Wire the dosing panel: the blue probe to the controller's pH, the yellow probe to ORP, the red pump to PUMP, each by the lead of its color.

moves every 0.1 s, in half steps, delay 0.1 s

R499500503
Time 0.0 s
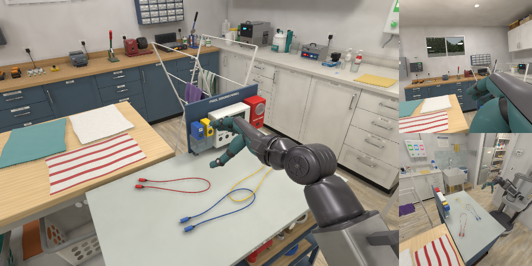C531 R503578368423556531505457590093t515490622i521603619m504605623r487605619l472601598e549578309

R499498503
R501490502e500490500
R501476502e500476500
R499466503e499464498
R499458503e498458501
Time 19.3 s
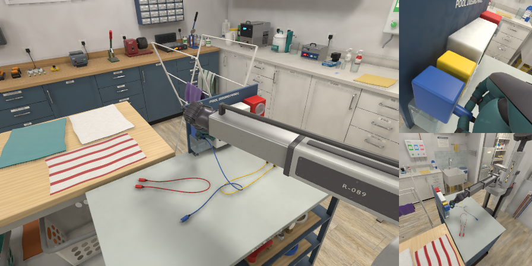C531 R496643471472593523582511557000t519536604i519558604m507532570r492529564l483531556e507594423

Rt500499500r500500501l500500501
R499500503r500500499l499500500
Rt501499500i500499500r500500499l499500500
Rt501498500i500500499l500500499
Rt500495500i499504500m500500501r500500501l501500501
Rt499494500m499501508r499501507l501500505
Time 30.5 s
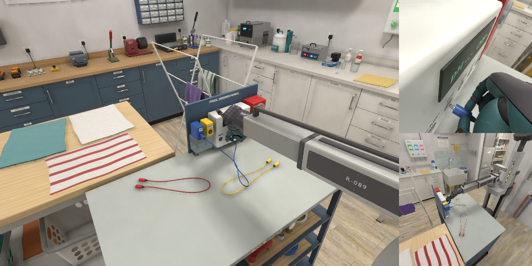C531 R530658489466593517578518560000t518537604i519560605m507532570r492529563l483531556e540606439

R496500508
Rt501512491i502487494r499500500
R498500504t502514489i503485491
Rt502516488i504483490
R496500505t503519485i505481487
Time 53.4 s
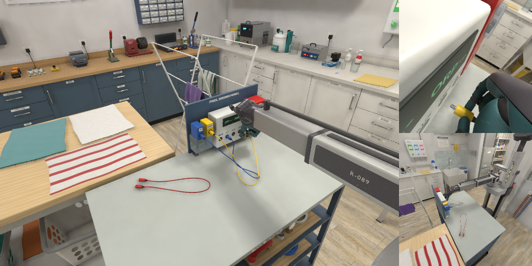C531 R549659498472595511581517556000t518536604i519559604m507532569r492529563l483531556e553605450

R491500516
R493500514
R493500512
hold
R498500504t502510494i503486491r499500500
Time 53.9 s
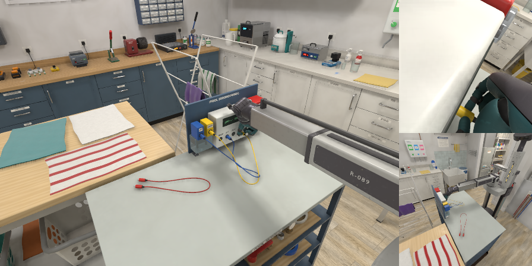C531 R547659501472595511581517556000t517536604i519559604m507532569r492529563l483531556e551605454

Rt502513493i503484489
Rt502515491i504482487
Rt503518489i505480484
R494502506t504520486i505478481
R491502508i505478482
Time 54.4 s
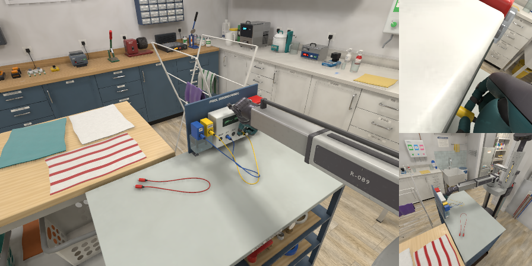C531 R547659501472595511581517556000t517536604i519559604m507532569r492528564l483531556e551605454

R488502511
R487502513i505479483
R486502514
R487502513
R494502506
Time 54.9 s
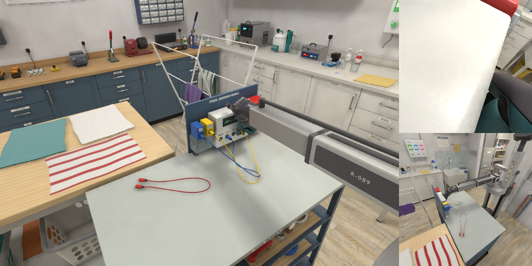C531 R546659502472595511581517556000t517536603i519559604m507532569r492528564l483531556e549605455

R499502503
R502502499
R503502498
R503500498
Rt501518487i504481485
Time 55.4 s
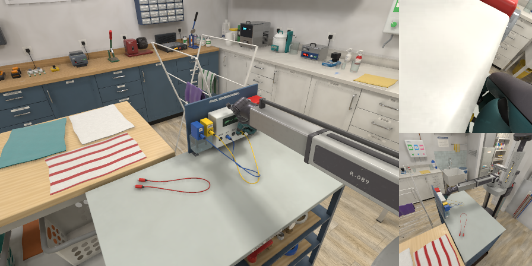C531 R546659502472595511581517557000t519536604i519559604m507532569r492528564l483531556e550605455

Rt501520485i505479483
hold
Rt501516491i503484489r500500499
R502500499t500505497i501495497r500500499l500500501
R501502502t500499500i500501500r499500500l499500500
Rr499500500l501500500
R501502502t500499500r500500499l501500500
Rt500499500i500500499r501500500l501500500
R499500503t501496500i500503500
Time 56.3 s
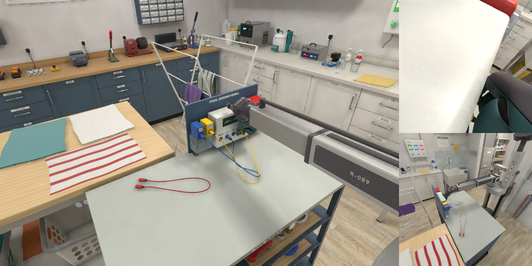C531 R546659502472595511581517557000t518535604i519561604m507532570r492528564l483531556e550605455

Rt501495501i500504500
R501500502t501495501i500503501
R502498499t499499500i499501501m500501507r499500503l500500502
R506484491m500501511r499501509l500500509
R512468482m500502511l500501511
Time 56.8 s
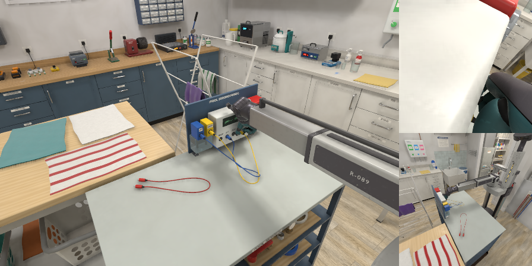C531 R546659502472595511581517557004t519529605i518565605m507533573r492528566l483531557e550605455

R519452471m499503509l500501507
R520440461t500499500i500502500m499503507r500501503
R512428449500496500500m500501504r500501503l500501502
R498426439500490500500m500501502r500501503l500501502
R472434432502486499500m500500501r500501503l500501505
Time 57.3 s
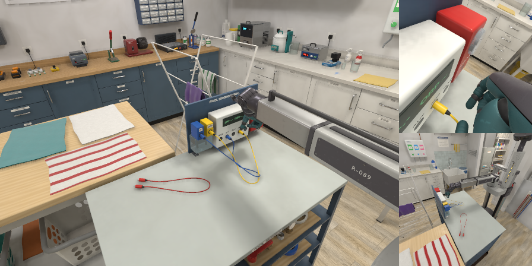C531 R550643491472595511580517558007t518529604i518567605m506536585r492530575l482532566e554593445

R447446434504484499500
R429464439504484499500t499500500m500500501l500500502
R416480445503484501500l500500501
R407492451503484501500l500500501
R405498455503482501500
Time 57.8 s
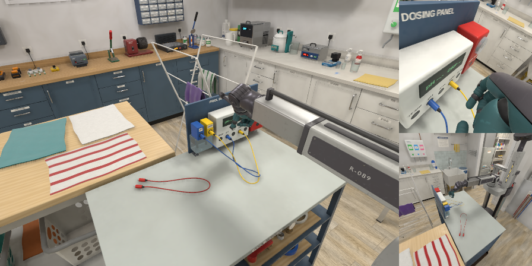C531 R532632474471595511570514570007t517529604i518567605m506536587r492531578l482532570e545583427

R404500456504482502500
R404500456504484502500
R405500455504484502500
R406500456504482502500
R405500458504482502500
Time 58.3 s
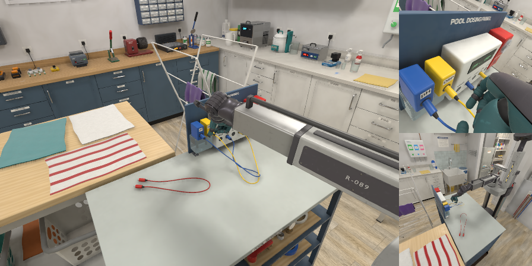C531 R505631461469595510558511581007t517529604i518567605m506536587r492531578l482532570e526583414

R405500458504482502500
R406500456504484502500
R406500456504484502500
R405500458504482502500
R405500458504482502500
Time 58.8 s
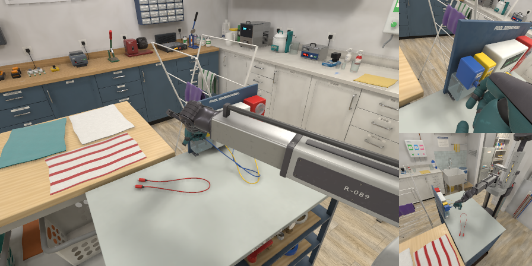C531 R478632449467594509544507589007t517529604i518567605m506536587r492531578l482532570e507585403

R406500456505482504500
R406502456503484505500
R407512458502484503500
R409524460502482503500
R416542464503482505500
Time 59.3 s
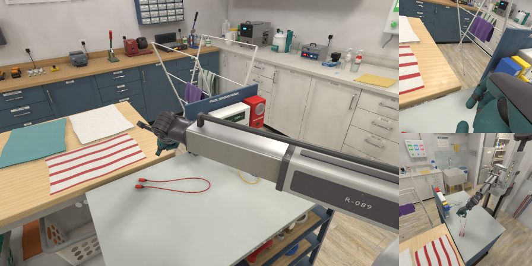C531 R451634437464593507529505596007t517529604i518567605m506536587r492531578l482532570e488587393

R424560469505482504500
R440578478505484504500
R458590487502484503500
R474594493502488503500
R486588500502492503500
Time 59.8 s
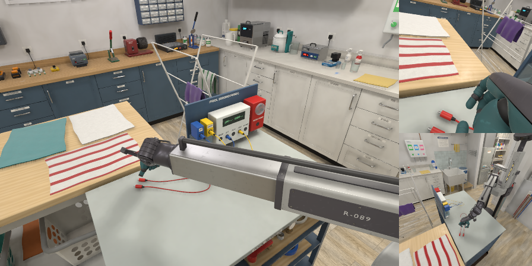C531 R434653430461592504514502599007t517529604i518567605m506536587r492531578l482532570e476603388

R492574503
R497554502
R499528503
hold
R503500501
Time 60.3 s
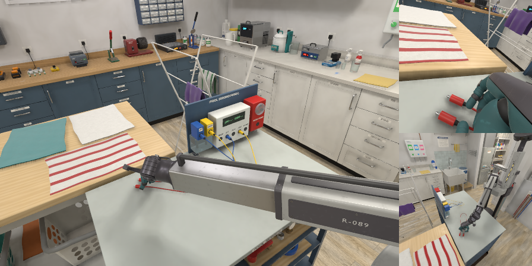C531 R432668430460591504511501599007t517529604i518567605m506536587r492531578l482532570e474619388

hold
hold
hold
R492506503
R477514505
R473520506
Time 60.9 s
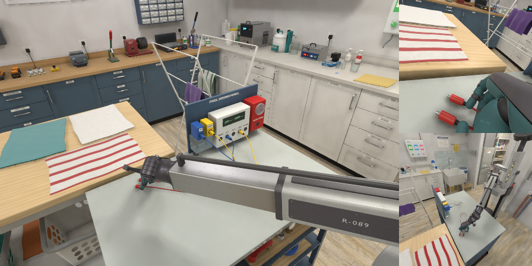C531 R431669430460591504512501599007t517529604i518567605m506536587r492531578l482532570e473620388

R479522504
R488522503
R495522503
R501518502
R503510501
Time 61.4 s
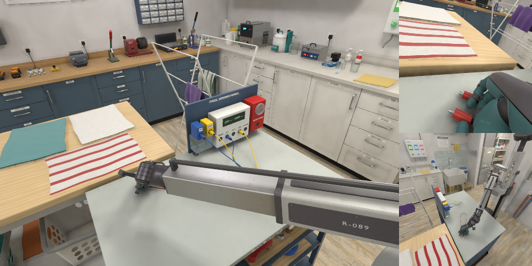C531 R426675430460591504512501599007t517529604i518567605m506536587r492531578l482532570e468625389

R501508502
Ri499500500
R502504503t500504500i500497500
Rt500505500i500496500
Ri500496500
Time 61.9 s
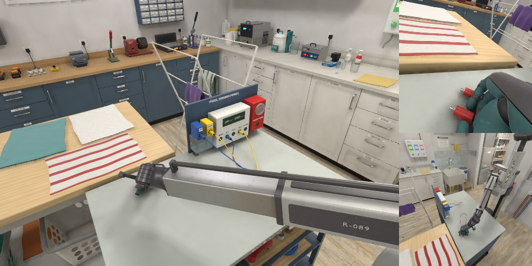C531 R426676430460591504511500599006t517530604i518565604m506536587r492531578l482532570e468626388

R501504502t500503500i501496500
R501506502i501496499
Rt500502498i501496498r500500499
Rt501511494i502488493m500499496r500499496l501500497
Rt502519489i504482487m500498496l501499496
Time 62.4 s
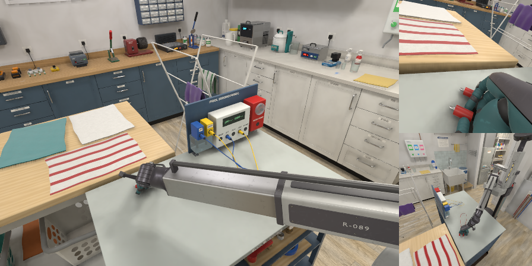C531 R426676430460591504511501599000t518534603i519560604m506536587r492531578l482532570e468626389

Rt502522487i504479485m500498496r500499496l502499496
Ri505480485m500498496r500499496l502499496
Rt502522486m500498496r500499496l501500496
Rm500499496r500499496l501499496
R501500502m500499496r500499496l501499496
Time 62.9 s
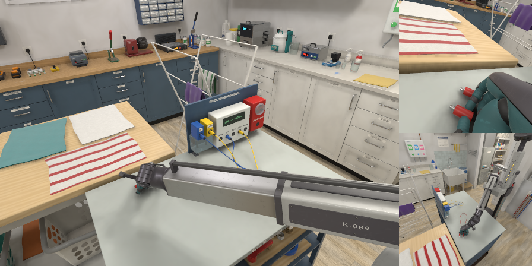C531 R426676430460591504511501599000t519535603i519558603m507533580r492530573l483531564e468626389

R502492499m500499496r500499496l501500496
R506478494i505480485m500499496r500499496
R513458487t502517488i504483488m500499496r500499496l500500498
R517442479498500501500t501513492i503487492m500499496r500500496l500500498
R522426471496504501500t500509494i502490494m500500496r500500496l500500498
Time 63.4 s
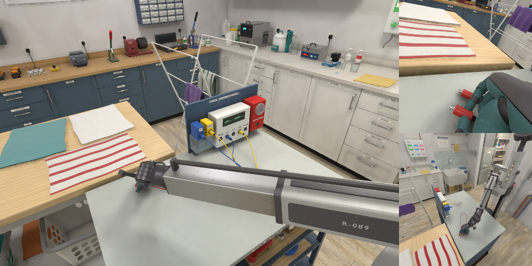C531 R427672428460591504512501599000t518536604i519559603m507532574r492528568l484530558e470622387

R526414466494508499500l500501499
R531406467494512499500t501512492i503487491m500501498r500500497
R539404472493514500500t501514491i503485490r500501498
R552410485493514500500t501516490i504483488
R568420498493514500500t502518488i504481486
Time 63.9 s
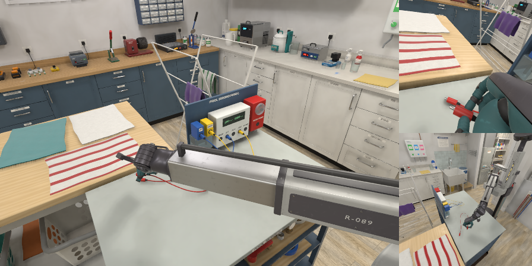C531 R435648420460591503520505598000t518536604i519559604m507532570r492528564l483531556e476601379

R580434516491514501500t502520486i504479484
R589452532491516501500t503521485i505479483
R594470544491516501500
R595484552491514501500
R594492558493514500500t502519486i505481485
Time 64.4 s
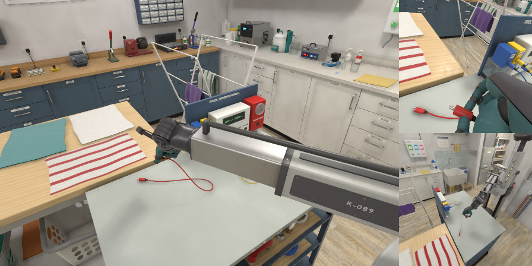C531 R457632424459591502533513594000t518536604i519558604m507532570r492529564l483531556e493586383

R593498561493516500500t501517488i504483487
R593500561494516502500t501514491i503486490
R592502559494514502500t500509494i502489493m500500499r500500498
R592502559494514502500
R592500559492516503500
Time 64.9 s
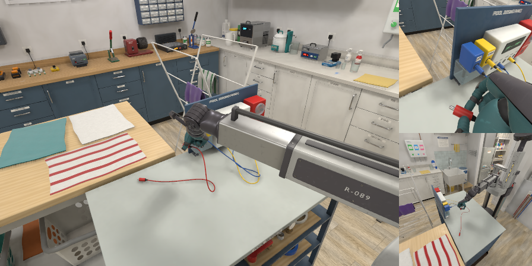C531 R482631440457590502545520587000t518536604i519559604m507532570r492529564l483531556e513584397

R593500561492516503500r499500499
R592500559494514502500
R592500559494514502500
R592500559494516502500t501512493i503487492m500500501l501500501
R592500559495516503500t501511493i503488492
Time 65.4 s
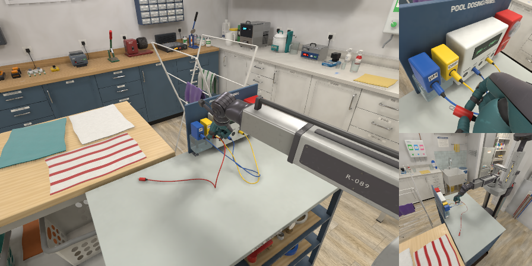C531 R507632455455589502556527579000t518536604i519559604m507532569r492529563l483531556e533582411

R592500559495516503500
R592500559493514504500t500509494i502489493
R592500559493514504500l500500501
R592500559495516503500
R590502560495516503500t501510493i503488492
